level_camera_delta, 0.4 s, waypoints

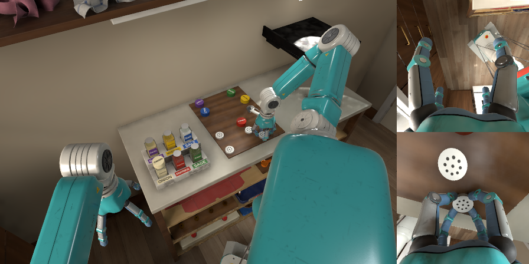R 252 879 753, 0 100 0, 100 0 6, 33, tips 0 -22 123, 22 0 123, 0 24 123, -24 0 123. L -213 571 254, 0 100 0, 36 0 93, 126, tips 0 73 123, 73 0 123, 0 -73 123, -73 0 123. Base. Camera 1659, -4 75 66, 100 5 0

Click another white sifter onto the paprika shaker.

R480470490499500500485t500513494i483500492m500481491r518500492 L500500500500500500500 B500500500
